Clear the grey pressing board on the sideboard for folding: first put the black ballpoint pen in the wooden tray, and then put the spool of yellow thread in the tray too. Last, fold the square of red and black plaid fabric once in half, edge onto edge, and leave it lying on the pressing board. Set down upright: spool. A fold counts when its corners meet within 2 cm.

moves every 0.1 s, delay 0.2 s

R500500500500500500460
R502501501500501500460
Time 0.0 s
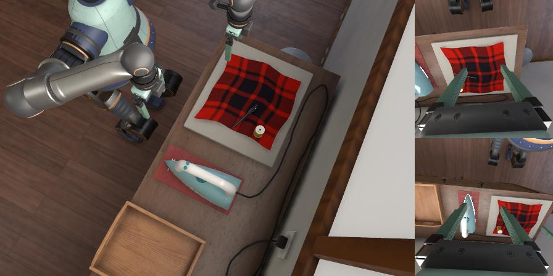C573 R466711341501600501544499590080e399671326 L525731396501600499545500589080e502684463

R504503501501503500460
R509506502501507500462e510505496
R515509503502511500500e515506496
R521513505503514501500e517503501
R524515506504517500500
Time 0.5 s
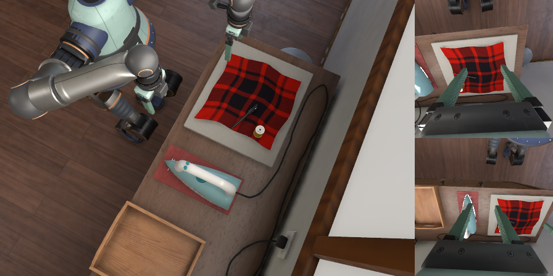C573 R470713342501600503553497585043e403672325 L525731396501600499545500589080e502684463

R525516506504518500500
R525516506504518500500
R525516506503518500500
R525516506503518500500e521508501
R525516506504518500500
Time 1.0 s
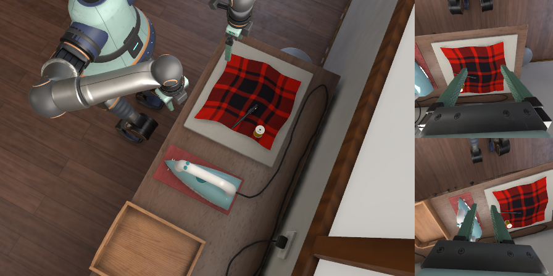C573 R484722346501600510578493562032e413673327 L525731396501600499545500589080e502684463

R526517505504519500500
R525516505503518500500
R525517506504518500500e519510502
R525516506504518500500e519513500
R525516506503518500500
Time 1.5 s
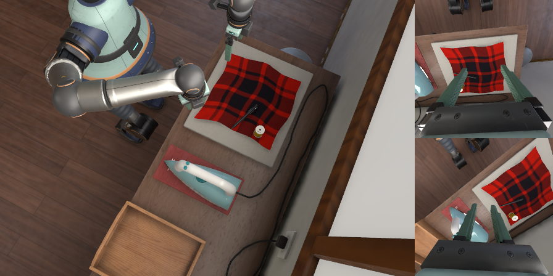C573 R498731349504599516595491530032e425678329 L525731396501600499545500589080e502684463

R525516506503518500500
R526517506504518500500
R526517505504518500500
R525517505503518500500
R525517505503518500500e516514504
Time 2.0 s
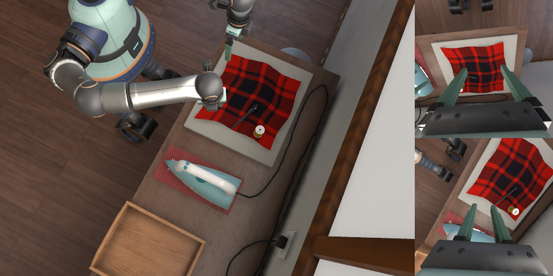C573 R513741352510597521599491492032e435684332 L525731396501600499545500589080e502684463

R525517505504518499500
R525518505504518500500
R525517505503518500500
R525517506503518500500
R525518505504518500500
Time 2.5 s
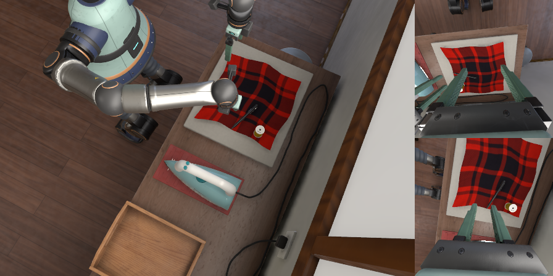C573 R526750355516596523592494461032e445692336 L525731396501600499545500589080e502684463

R524519504504518500500
R524520504503518500500e514520510
R520518504503516499500
R517517503503515499500
R512512502502511500500
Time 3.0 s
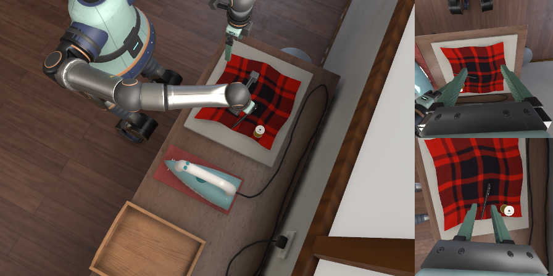C573 R539760358523594523574498433032e453701341 L525731396501600499545500589080e502684463

R506508501501506500500
R502504500
R501501499500501500500
hold
hold
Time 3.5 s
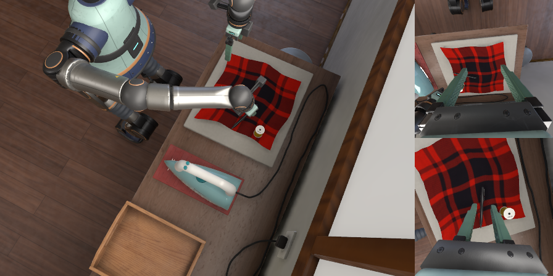C573 R542764358526594523566500425032e455705343 L525731396501600499545500589080e502684463

R499500500
R498504500
R498509499500499500500
R496519498500498500500
R494526498500498500500
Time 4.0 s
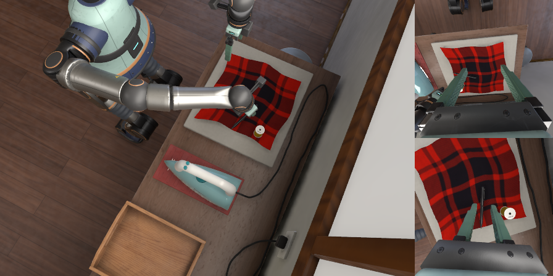C573 R542766358526594523566500425032e455705342 L525731396501600499545500589080e502684463

R495528498
R497526499500499500500
R499518500
R500510500
R500504500
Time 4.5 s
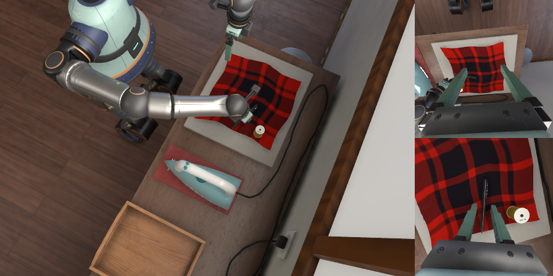C573 R540779357525594523568500426032e454710339 L525731396501600499545500589080e502684463

hold
hold
hold
R499500499500500500468
hold
R499500499
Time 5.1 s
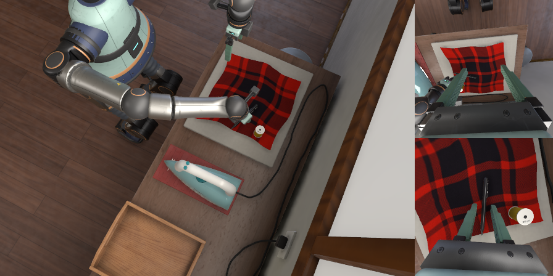C573 R540780357525594523568500426030e454710338 L525731396501600499545500589080e502684463

hold
hold
hold
hold
R500496500
R499491499
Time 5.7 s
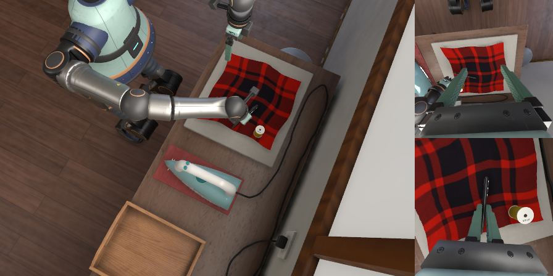C573 R539780357525594523568500426009e454710338 L525731396501600499545500589080e502684463

R496482494500502500500
R492473489500504500500
R487465482500506500500
R483460476499507500500
R480459471499508500500
